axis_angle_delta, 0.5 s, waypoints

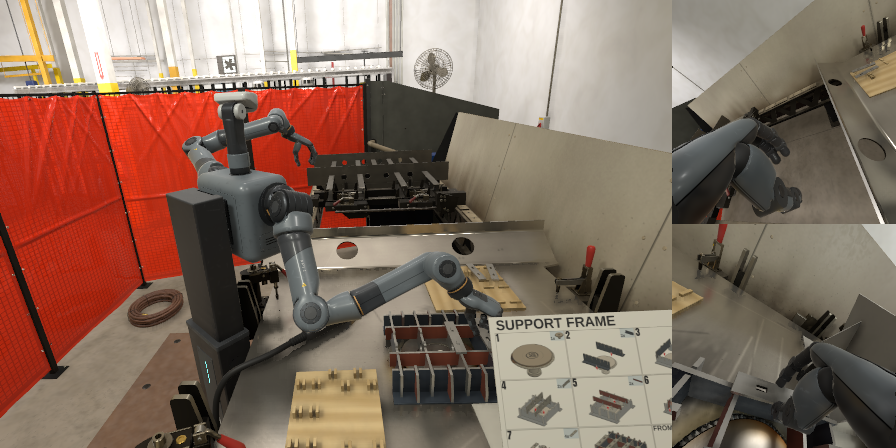R 295 -691 101, 4 -3 -100, 48 -88 5, 9, tips 16 29 123, 25 64 125, 6 45 64, -14 43 56. L 514 241 425, 0 -1 -100, -92 39 0, 45, tips 17 -16 123, 26 -78 125, 6 -77 125, -15 -78 121. Base. Camera -541 -1021 714, 65 68 -34, 70 -71 -5

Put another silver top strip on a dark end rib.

right position: -0.2 0.3 -0.3; rotation: 0.88 0.48 -0.01 0.2; gripper: 0.0; thumb: 0.8 2.6 -1.0; index: -0.2 -2.6 -1.1; middle: 0.0 0.0 0.1; ring: 0.0 0.0 0.0
left position: 0.0 -0.1 0.0; thumb: 0.0 0.0 0.0; index: 0.0 -0.1 0.0; middle: 0.0 0.0 0.0; ring: 0.0 0.0 0.0
base: 0.0 0.0 0.0
